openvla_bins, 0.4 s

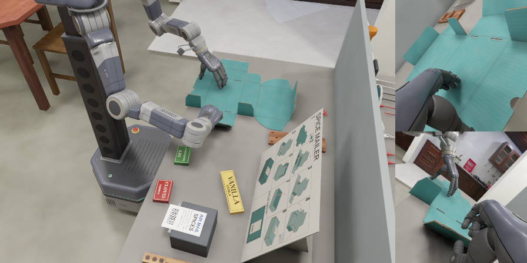R 45 -36 1276, 17 30 94, 29 -92 24, 12, tips 17 28 106, 17 66 107, 7 43 74, -9 40 66, -21 39 59. L 58 -226 1515, 5 71 70, -77 -42 48, 96, tips 15 11 123, 21 -106 124, 4 -104 126, -13 -107 122, -28 -104 102. Base. Camera 942, -1 -70 -72

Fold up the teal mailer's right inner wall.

130 130 140 111 124 134 10 128 129 128 128 124 128 128 128 128 128 128 128 128 128 128 128 128 128 128 128 128 230 129 129 127 128 128 128 129 126 127 128 128 128 128 128 128 128 128 128
